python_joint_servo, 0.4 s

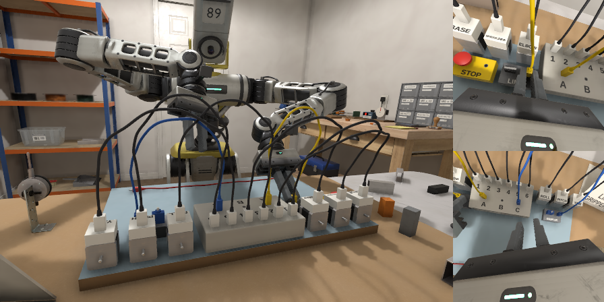R joints 108 35 -102 114 -110 76 55, 493 -104 180, 54 1 -84, 39 -89 24, 22. L joints 88 32 -110 110 -152 74 102, 536 114 64, 77 6 -64, 8 -100 0, 11. Torso joints 311. Base. Camera 1002 -168 285, -94 25 -22, 25 97 3
right.servo_j([1.887, 0.614, -1.784, 1.981, -1.914, 1.328, 0.955])
right.gripper.move(0.022)
left.servo_j([1.530, 0.562, -1.919, 1.926, -2.660, 1.290, 1.773])
left.gripper.move(0.011)
torso.move(0.311)
base.move(0.000, 0.000, 0.000)

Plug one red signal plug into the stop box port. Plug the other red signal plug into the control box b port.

right.servo_j([1.888, 0.614, -1.784, 1.982, -1.914, 1.328, 0.955])
left.servo_j([1.532, 0.564, -1.915, 1.933, -2.659, 1.296, 1.772])
left.gripper.move(0.026)
